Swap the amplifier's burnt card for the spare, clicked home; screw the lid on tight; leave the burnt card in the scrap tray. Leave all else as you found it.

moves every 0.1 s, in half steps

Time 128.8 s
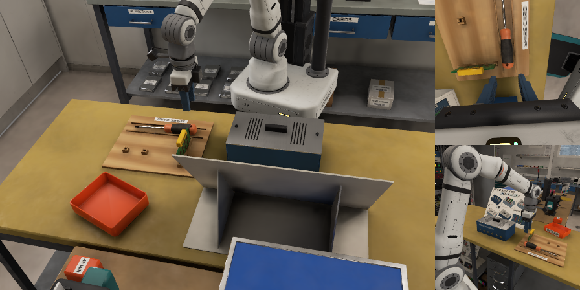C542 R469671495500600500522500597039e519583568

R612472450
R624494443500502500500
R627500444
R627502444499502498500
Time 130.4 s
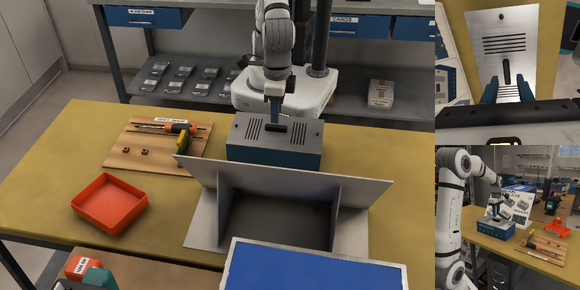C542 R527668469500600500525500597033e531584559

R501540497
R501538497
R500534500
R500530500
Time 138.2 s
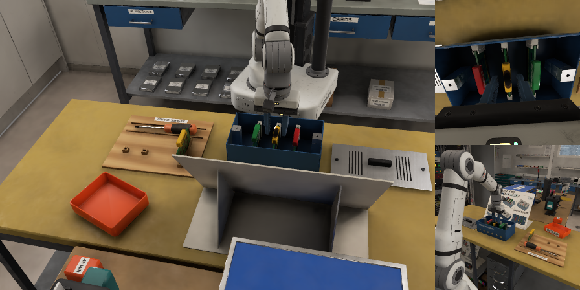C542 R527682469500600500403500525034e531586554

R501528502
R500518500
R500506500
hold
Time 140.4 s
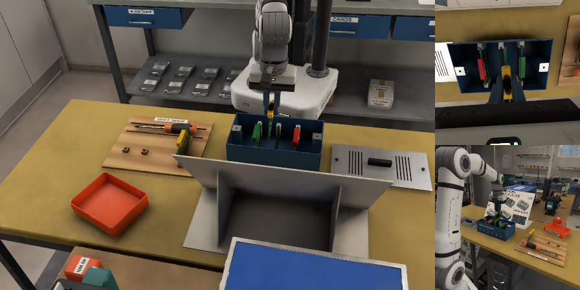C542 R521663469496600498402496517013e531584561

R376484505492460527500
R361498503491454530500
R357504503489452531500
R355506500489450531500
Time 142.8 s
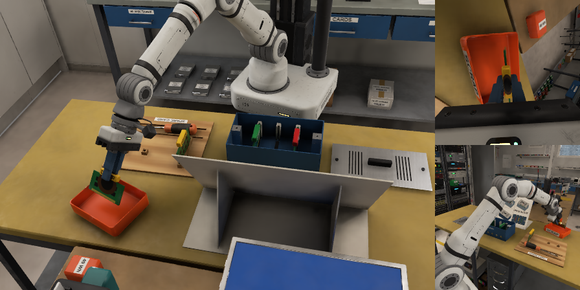C542 R419681432464577448456436437013e492606535

R490548472499498503500
R493540479
R496528488498500501500
R498520496
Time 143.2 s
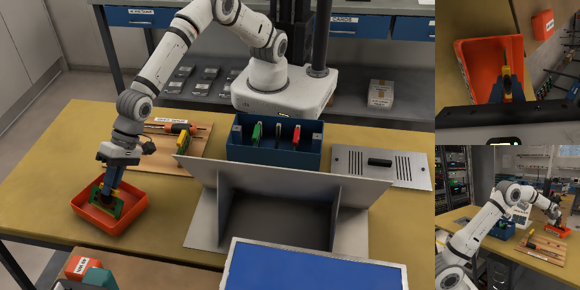C542 R417689427463576447457435437013e490612530

R500516500500500500522
R501510502
hold
hold
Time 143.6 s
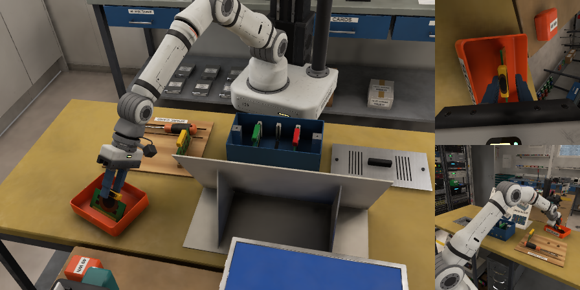C542 R417692427463576447457435437033e489612529

hold
hold
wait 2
R505480509
R512460519501502497500
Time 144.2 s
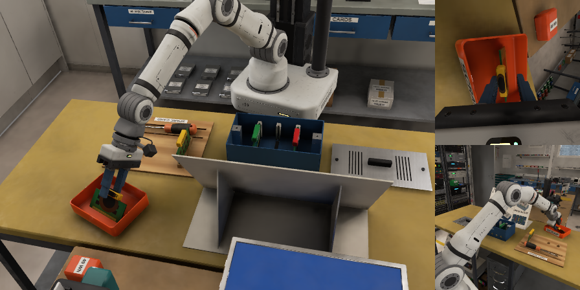C542 R417691428463576447457436437035e490612530

R528440535502510492500
R541438548504522486500
R551444559509536479500
R559458564512548471500
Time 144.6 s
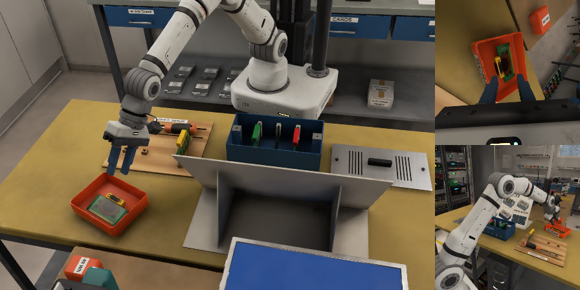C542 R425678437463581455442442443035e497602537

R564468566514554466500
R568474568514556466500
R569482570514556466500
R571490571515556465500
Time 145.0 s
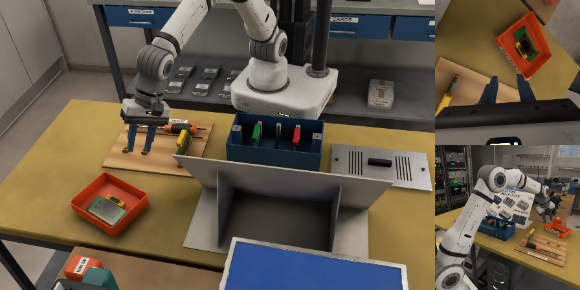C542 R439673451470592476413463468035e504596543

R574498572515556465500
R576500571514554466500
R574502567514552466500
R568502561513548468500
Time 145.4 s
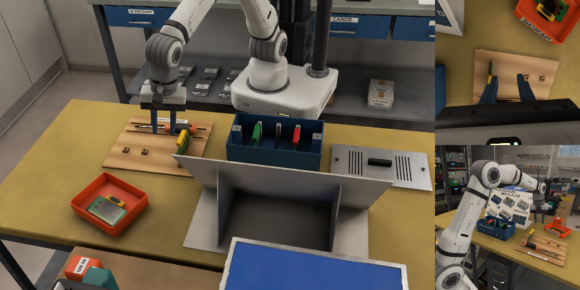C542 R454672466487599493401488502035e508592548

R552502547509538475500
R536500530507524483500
R517500516504512491500
hold
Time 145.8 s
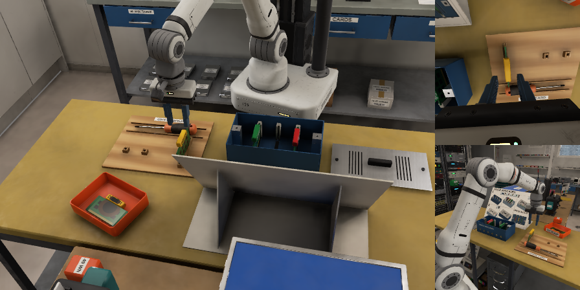C542 R462672473499600500402499522035e509590551

R501500502
hold
R502504499
R503516501
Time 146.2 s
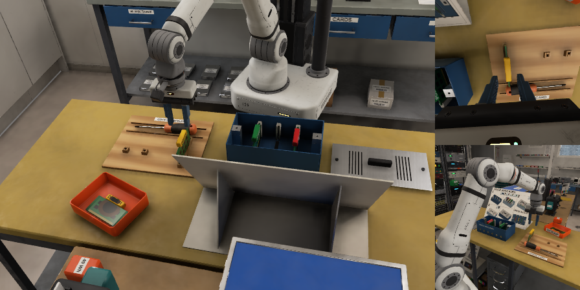C542 R462673473500600500402500522035e509591551

R503532501
R503544501
R503546501
R501544502
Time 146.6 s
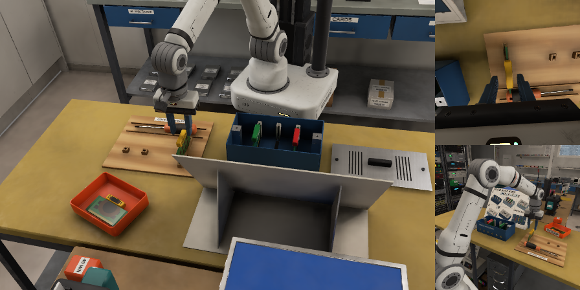C542 R462681474500600500402500522035e508591549

R500538500
R500534500
R500526500
R500516500
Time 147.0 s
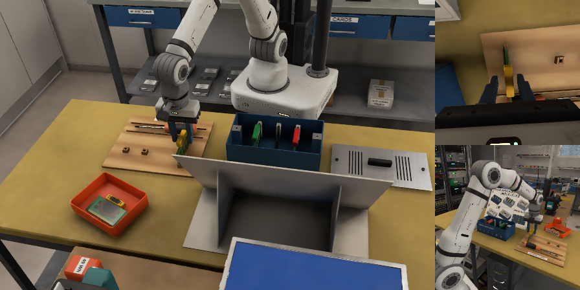C542 R462688474500600500402500522035e507593547

hold
hold
R500498500500500500465
hold
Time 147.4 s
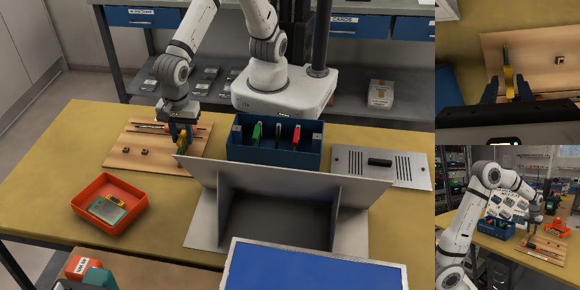C542 R462689473500600500402500522029e507593547

R500500500
hold
hold
hold
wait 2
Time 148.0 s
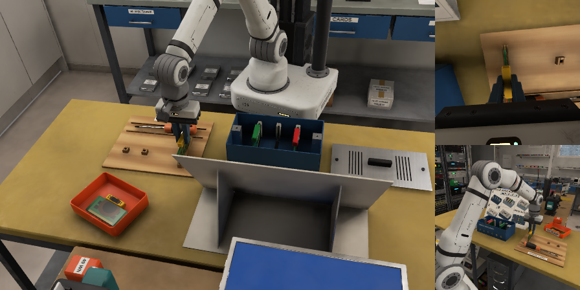C542 R462689473500600500402500522013e507593547

R500482500
R500462500
R501436502
R503420501
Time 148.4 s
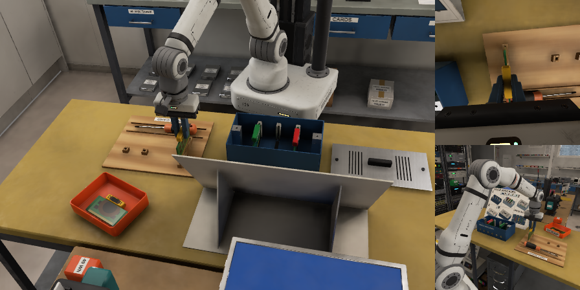C542 R462682473500600500402500522013e508592549

R509402500
R524398499
R562426497500502500500
R600466492
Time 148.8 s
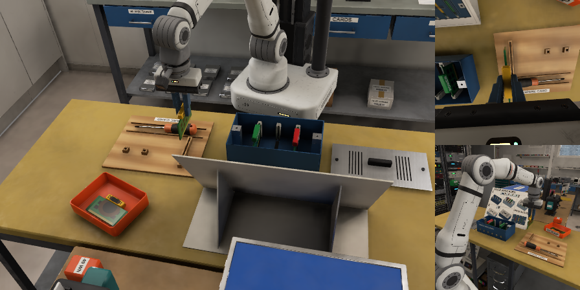C542 R468663473499600500403500522013e513588554

R621492490
R626498490
R627500492499502498500
R629502491
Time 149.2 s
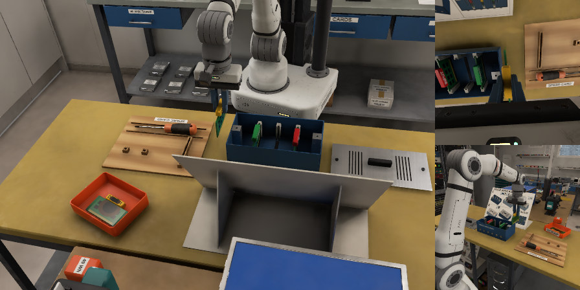C542 R494662471499600500403499523013e523585559

R629502491
R626504490501502497500
R613510492
R594518493
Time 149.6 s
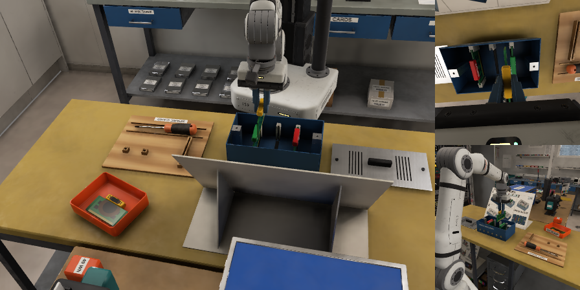C542 R520663470499600500403499524013e530584560

R556530495
R521536498
R502528499
hold
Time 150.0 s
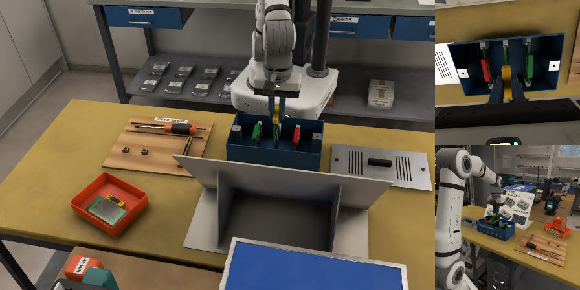C542 R527669469500600500403500524013e531584559

hold
hold
R498512501
R498522501
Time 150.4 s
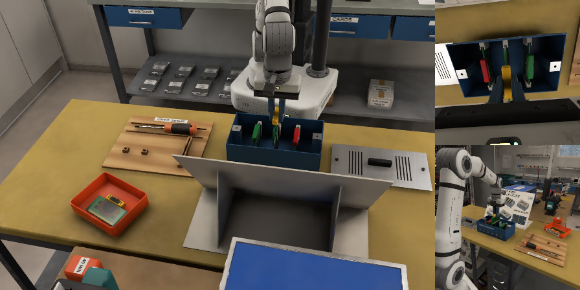C542 R527670469500600500403500524013e531584558

R500524500
R499518498
R500514500
R500512500
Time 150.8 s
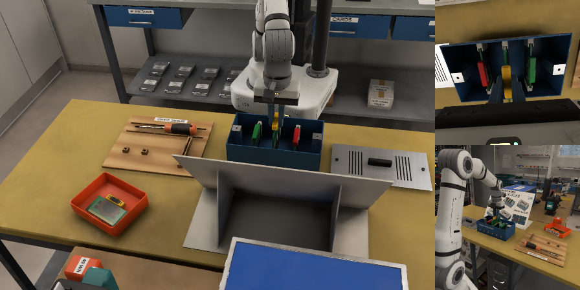C542 R527675469500600500403500524013e531585557

R500508500
hold
hold
hold
R500518500
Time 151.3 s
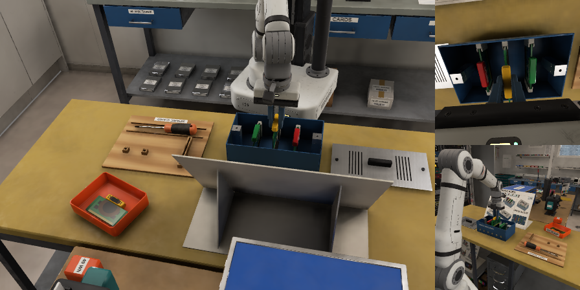C542 R527675469500600500403500524013e531585557

R500536500
R500542500
R501538502
R500530500
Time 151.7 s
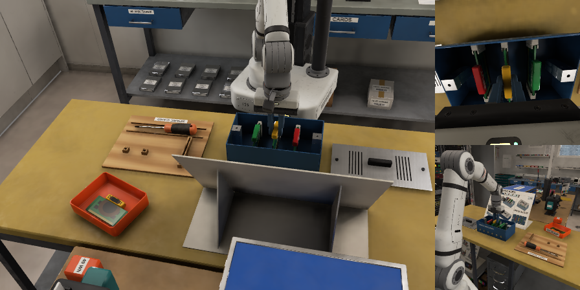C542 R527683469500600500403500524013e531586554

R500526500
R500526500
R500524500
R500518500
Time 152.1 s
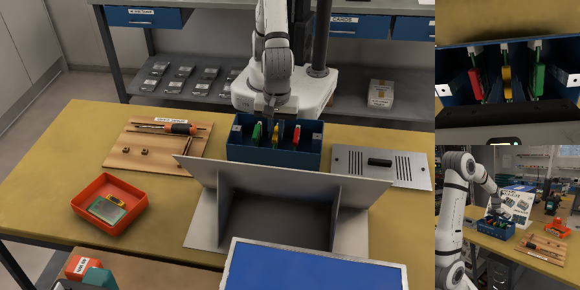C542 R527686469500600500403500524013e531587553

hold
hold
R500506500
R500504500
R500500500
R500498500
hold
hold
hold
R500496500
hold
hold
R500500500
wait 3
R500500500500500500519
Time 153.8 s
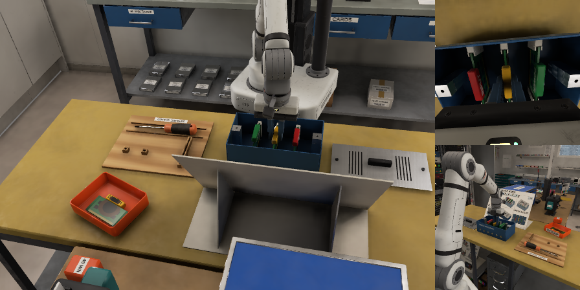C542 R527687469500600500403500524013e531587553

hold
hold
hold
hold
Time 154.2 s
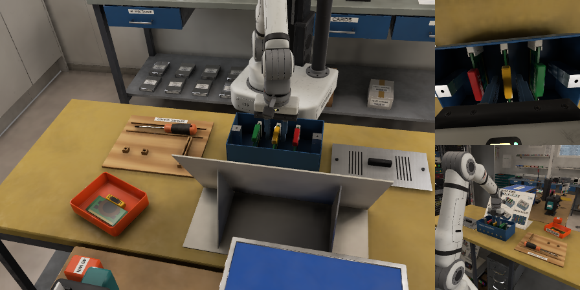C542 R527687469500600500403500524032e531587553

hold
R500490500
R501470502
R506450499500504500500
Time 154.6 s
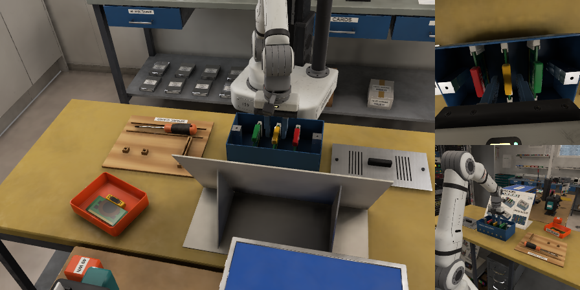C542 R527684469500600500403500524032e531586554

R524442494500516500500
R548452488500532500500
R574474481500548500500
R590492477500558500500
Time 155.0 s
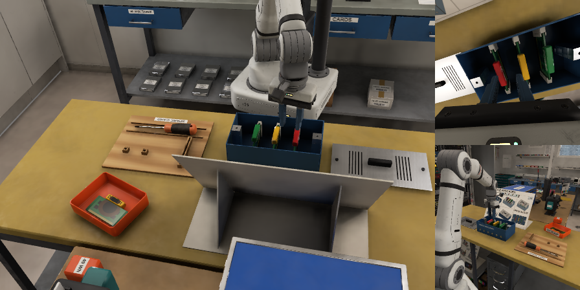C542 R539674466499600500413500549032e534586555

R597500474502562499500
R600500474501564497500
R600500474499566498500
R598502475499566498500
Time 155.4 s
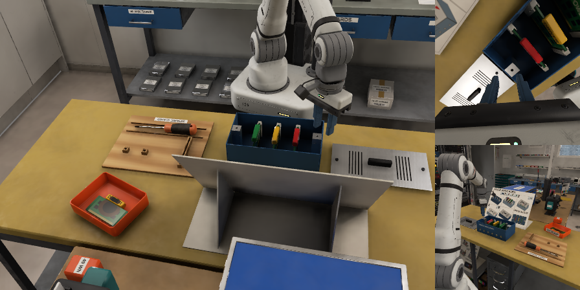C542 R560675461499600500445500583032e540588549

R598506475499564498500
R596514476499564498500
R596526476499564498500
R592538476499564498503
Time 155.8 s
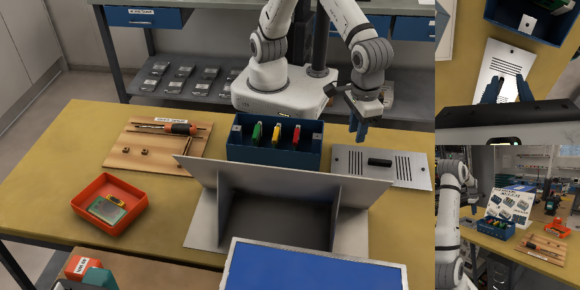C542 R580679456500600500488500599032e549593542

R587550477499560498500
R576550480500552500500
R555538484500538500500
R532522492499524498500
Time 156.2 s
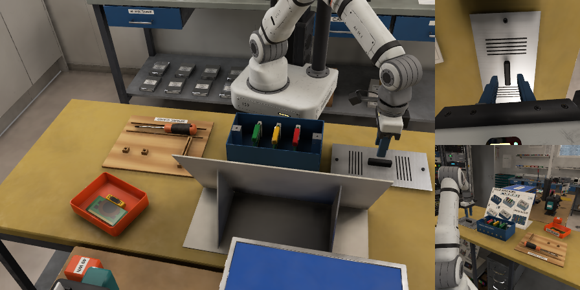C542 R594688452499600500521500598035e557600534

R512510498
R504502500499504498500
hold
hold
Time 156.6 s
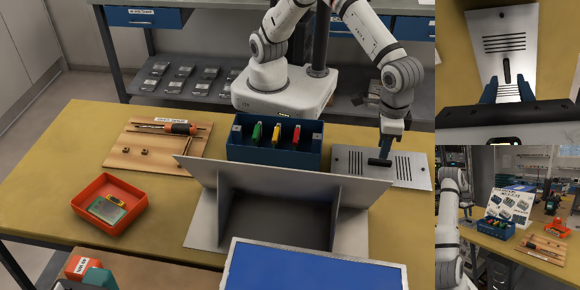C542 R595688452500600500525500597035e558601533

R499516498
R499532498
R499540498
R500538500
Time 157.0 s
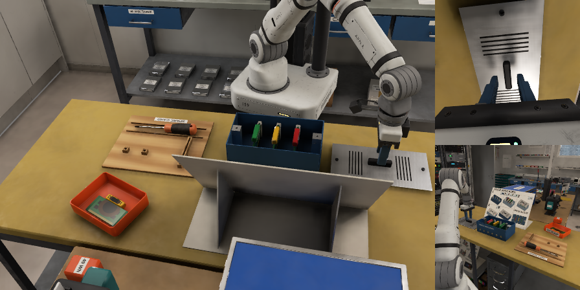C542 R595695452500600500525500597035e559602531

R500534500
R500528500
R500516500
hold
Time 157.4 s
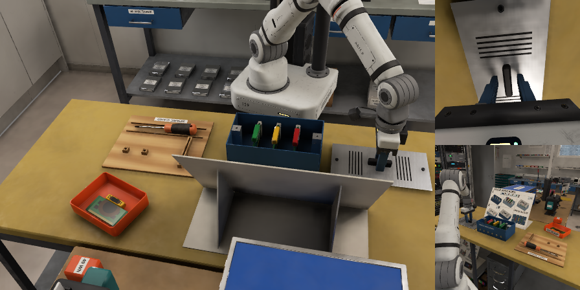C542 R595700452500600500525500597035e559604530

hold
R500500500500500500465
hold
hold
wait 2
